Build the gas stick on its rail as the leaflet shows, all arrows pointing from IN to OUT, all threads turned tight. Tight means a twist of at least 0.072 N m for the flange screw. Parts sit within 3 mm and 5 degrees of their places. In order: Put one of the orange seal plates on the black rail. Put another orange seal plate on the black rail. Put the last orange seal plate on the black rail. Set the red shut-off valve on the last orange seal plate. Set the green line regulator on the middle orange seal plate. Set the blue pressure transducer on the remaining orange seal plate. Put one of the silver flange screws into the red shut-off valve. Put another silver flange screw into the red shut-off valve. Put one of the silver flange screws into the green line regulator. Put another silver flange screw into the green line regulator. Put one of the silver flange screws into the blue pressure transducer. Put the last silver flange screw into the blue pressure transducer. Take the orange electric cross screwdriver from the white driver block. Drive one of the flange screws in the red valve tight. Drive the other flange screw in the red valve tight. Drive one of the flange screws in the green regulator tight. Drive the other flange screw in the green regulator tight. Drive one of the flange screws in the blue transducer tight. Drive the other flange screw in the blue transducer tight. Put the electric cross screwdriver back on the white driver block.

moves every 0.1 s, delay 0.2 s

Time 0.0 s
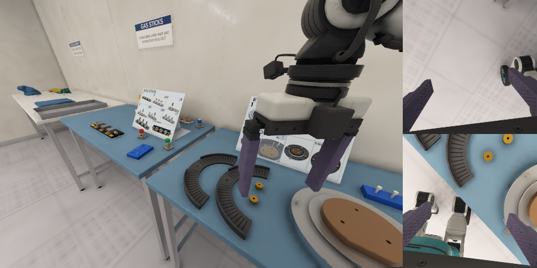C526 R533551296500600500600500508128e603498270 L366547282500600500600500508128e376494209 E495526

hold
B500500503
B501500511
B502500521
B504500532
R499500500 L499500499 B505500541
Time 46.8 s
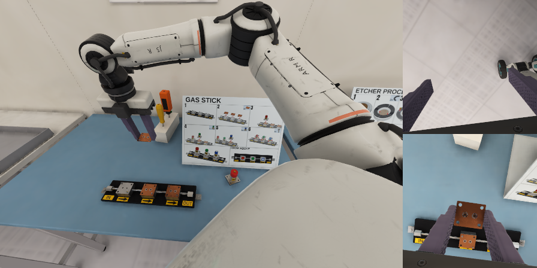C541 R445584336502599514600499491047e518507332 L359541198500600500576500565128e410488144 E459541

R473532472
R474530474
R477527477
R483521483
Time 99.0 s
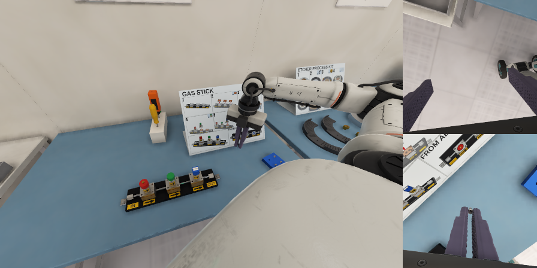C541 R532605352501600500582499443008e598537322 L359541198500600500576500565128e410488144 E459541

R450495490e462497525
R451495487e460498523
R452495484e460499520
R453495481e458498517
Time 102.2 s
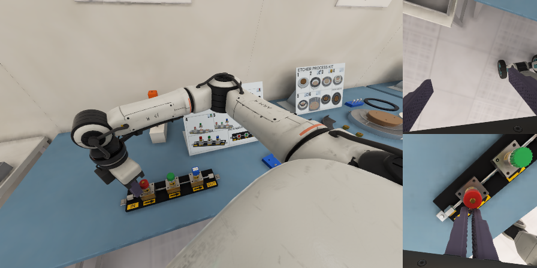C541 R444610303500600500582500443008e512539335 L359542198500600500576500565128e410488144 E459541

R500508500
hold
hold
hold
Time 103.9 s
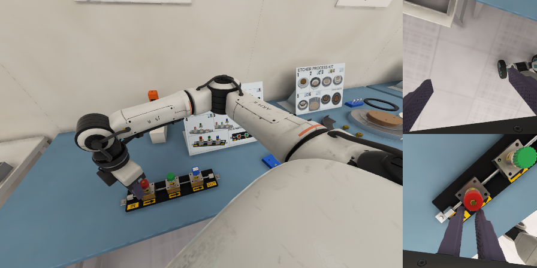C541 R444606303500600500583500444019e512537335 L359542198500600500576500565128e410488144 E459541

R524475522
R533487530
R537498534
R539504534
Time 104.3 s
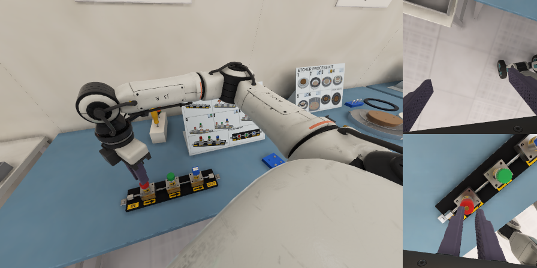C541 R454595311499600500583501444019e524532340 L359542198500600500576500565128e410488144 E459541

R539506533
R541507531
R543507529e547500500
R544507527
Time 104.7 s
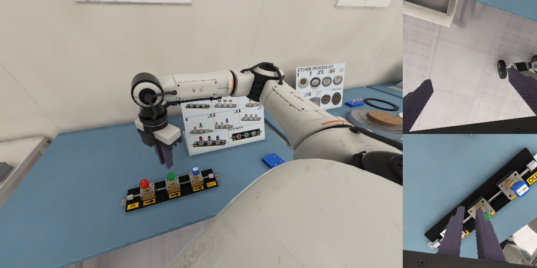C541 R472597326499600500583501444019e545534343 L359542198500600500576500565128e410488144 E459541

R545507525
R547507522
R548507519
R549507516
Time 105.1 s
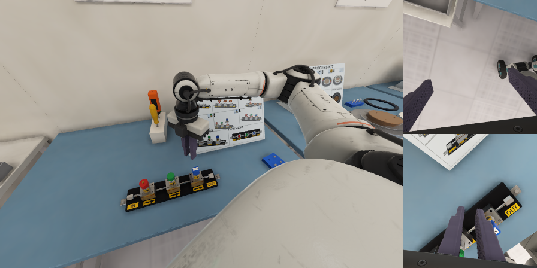C541 R495601337499600500583501444019e568535339 L359541198500600500576500565128e410488144 E459541

R549507514
R550507512
R551507510500501499500
R551507508
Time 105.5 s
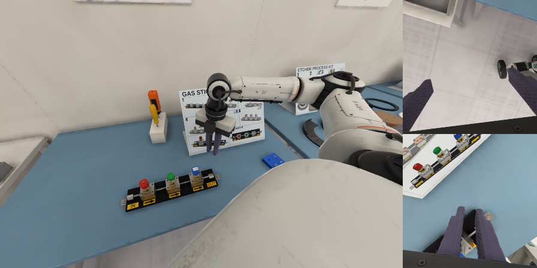C541 R514604343499600500583501444019e589537329 L359541198500600500576500565128e410488144 E459541

R551507505
R551507503
R551506502
R552507500e529500460
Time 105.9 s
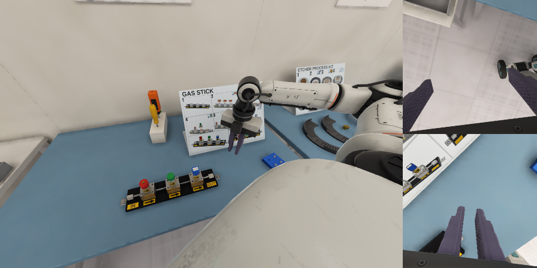C541 R537607345499600500582501443019e606536314 L359541198500600500576500565128e410488144 E459541

R552507499e526501459
R551506497e521500459
R550506495e517499460
R548506495
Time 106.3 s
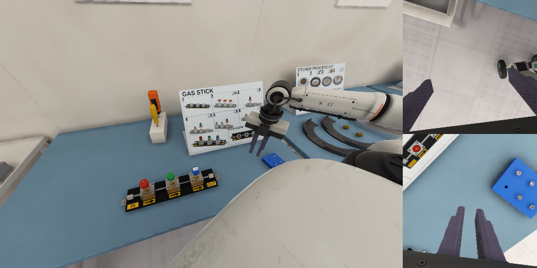C541 R560610344499600500582501443019e617536295 L359542198500600500576500565128e410488144 E459541

R543505495
R532504495
R521503497
R511501499
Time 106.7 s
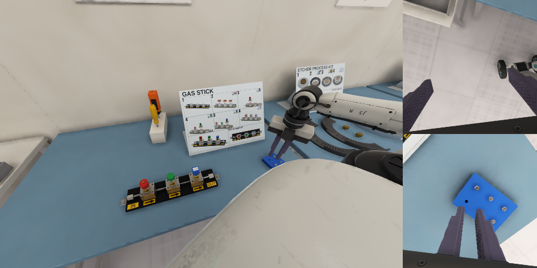C541 R578612342499600500582501443019e621535280 L359542198500600500576500565128e410488144 E459541

hold
R500500500
hold
R499501499
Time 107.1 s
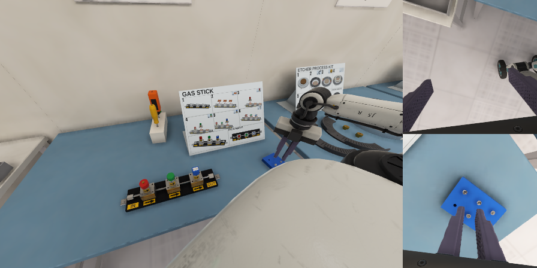C541 R581612341500600500582500443019e622535278 L359542198500600500576500565128e410488144 E459541

R498506497
R497512495
R497516496e500504501
R498516497
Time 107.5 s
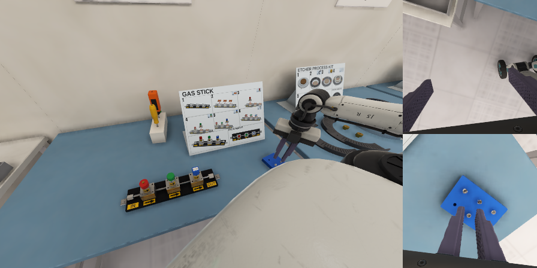C541 R580615340500600500582500443019e622534278 L359542198500600500576500565128e410488144 E459541

R499514499
R500510500
R500505500
hold
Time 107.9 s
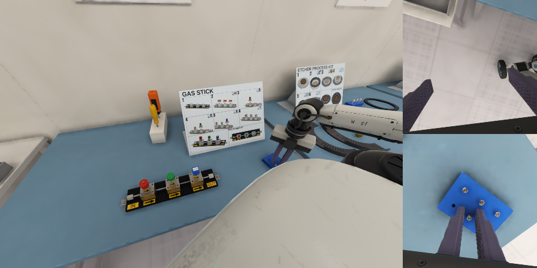C541 R580621339500600500582500443019e621535279 L359542198500600500576500565128e410488144 E459541

hold
R500500500500500500488
hold
hold
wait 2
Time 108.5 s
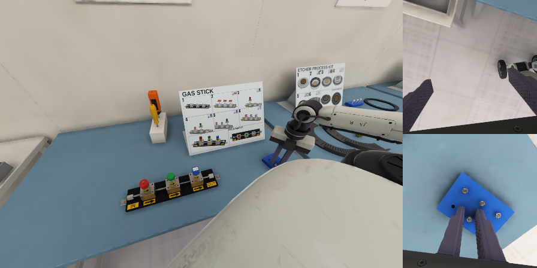C541 R580622339500600500582500443010e621535279 L359542198500600500576500565128e410488144 E459541

hold
R500489500500500500497
R498478500
R485472501
R470471503e495503520
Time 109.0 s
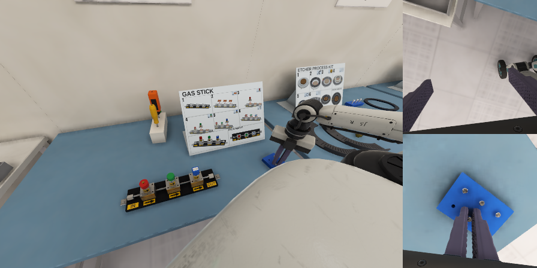C541 R580618339500600500582500443008e621535278 L359542198500600500576500565128e410488144 E459541

R457478504e492505531
R450487505e487504541
R448492504
R447494503
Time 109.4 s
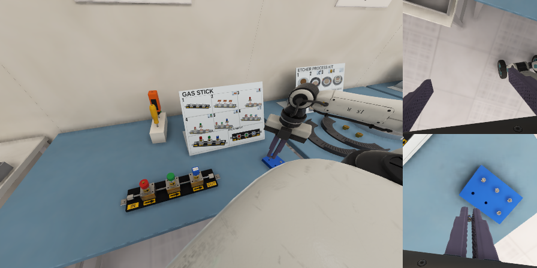C541 R565608341500600500582500443008e618536291 L359542198500600500576500565128e410488144 E459541

R447495501
R447496499
R447495496
R448495494
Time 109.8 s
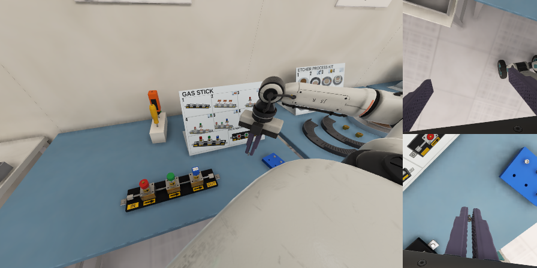C541 R542605342501600500582499443008e607536312 L359541198500600500576500565128e410488144 E459541

R448495493
R448495491
R448494489e455497530 Le500500500
R448494487
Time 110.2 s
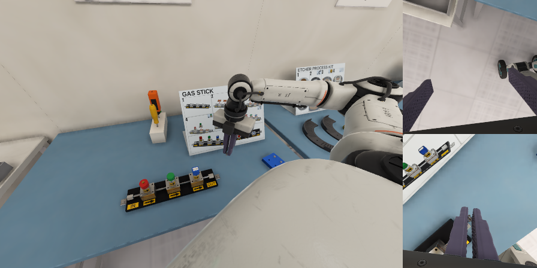C541 R518603339501600500582499443008e589537329 L359542198500600500576500565128e410488144 E459541

R449495486
R449495485
R450495484
R450495482
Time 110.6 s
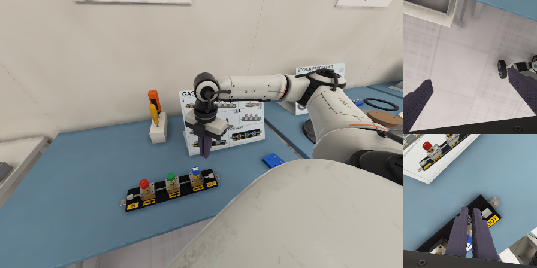C541 R492600333501600500582499443008e566536340 L359542198500600500576500565128e410488144 E459541

R451495481e448494505
R452495481
R454495481
R459495482
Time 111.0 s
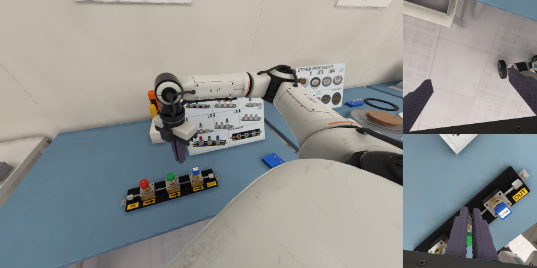C541 R473598326501600500582499443008e543534343 L359541198500600500576500565128e410488144 E459541

R469496486
R480498491
R490499496
hold
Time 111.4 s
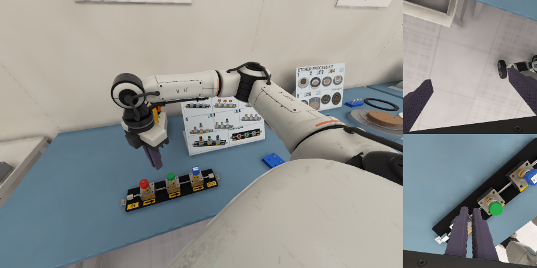C541 R457596319501600500582499443008e528533341 L359541198500600500576500565128e410488144 E459541

hold
hold
R497505495
R494511490
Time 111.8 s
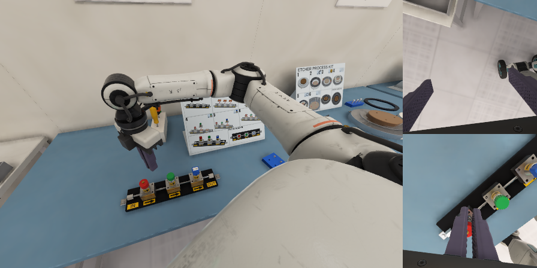C541 R455596319500600500582500443008e527533341 L359541198500600500576500565128e410488144 E459541

R495519490
R497524494
R498525497
R499523499
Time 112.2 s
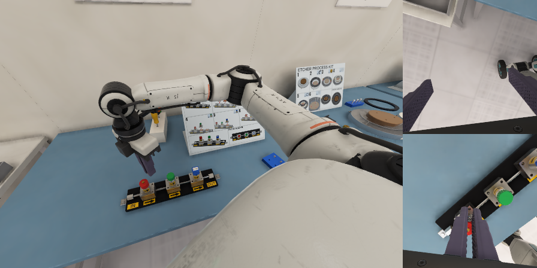C541 R453603315500600500582500443008e524537340 L359541198500600500576500565128e410488144 E459541

R500517500
R501512500
R500509501500500501500
R500507500
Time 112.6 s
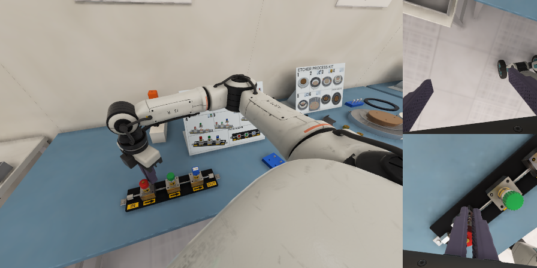C541 R453611315500600500582500443008e524541340 L359541198500600500576500565128e410488144 E459541

R500504500
hold
R500500500
hold
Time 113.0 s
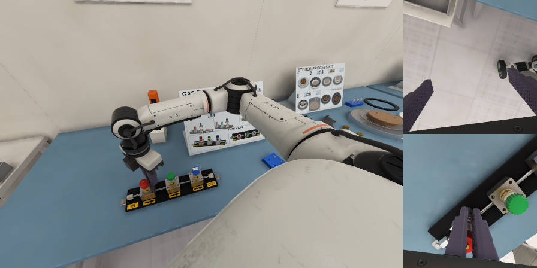C541 R453613315500600500582500443008e524542340 L359541198500600500576500565128e410488144 E459541

R500500500
R500501500
R500502500500500500511
R500502500
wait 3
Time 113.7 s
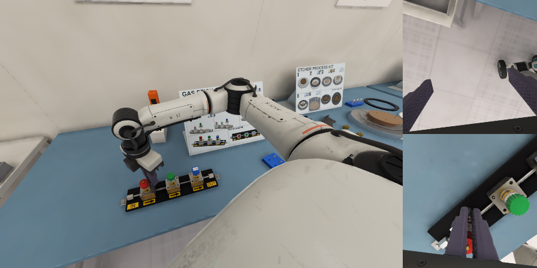C541 R453614315500600500582500443008e524542340 L359541198500600500576500565128e410488144 E459541

hold
R500498500
R500489500
R500478500
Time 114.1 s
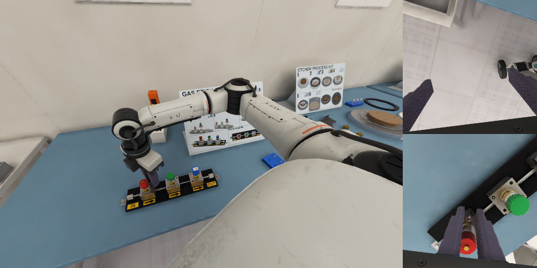C541 R453613315500600500582500443019e524542340 L359541198500600500576500565128e410488144 E459541

R500469500
R503464502
R515468510
R528476521
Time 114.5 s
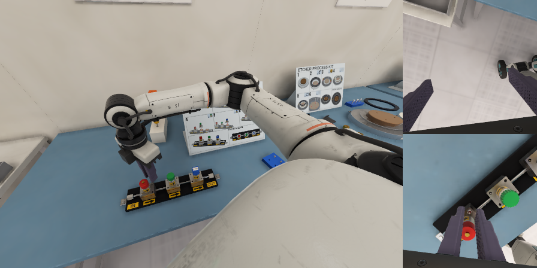C541 R454601315499600500582501443019e525536340 L359541198500600500576500565128e410488144 E459541

R537489528
R542500530500500499500e546498505
R543505530
R544506529
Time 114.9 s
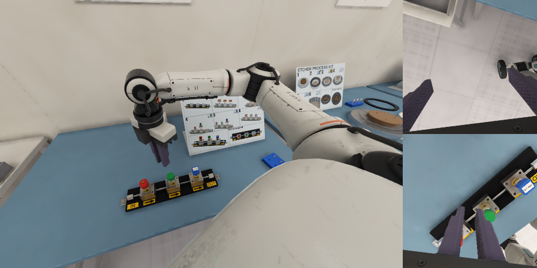C541 R469595326499600500582501443019e542534343 L359541198500600500576500565128e410488144 E459541

R546507526
R547508523
R549508520
R550507517
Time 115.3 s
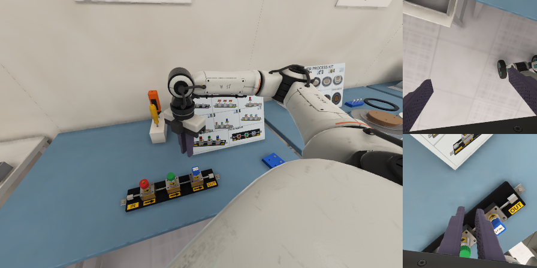C541 R489598338499600500582501443019e565536340 L359541198500600500576500565128e410488144 E459541

R550507513
R551508510
R552508508
R552508505
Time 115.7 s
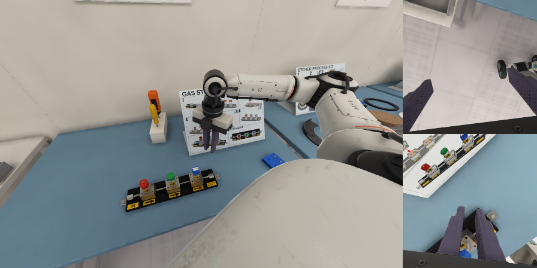C541 R512602344499600500582501443019e586537331 L359541198500600500576500565128e410488144 E459541

R552507502
R552507499
R553507497
R552507495e532499457
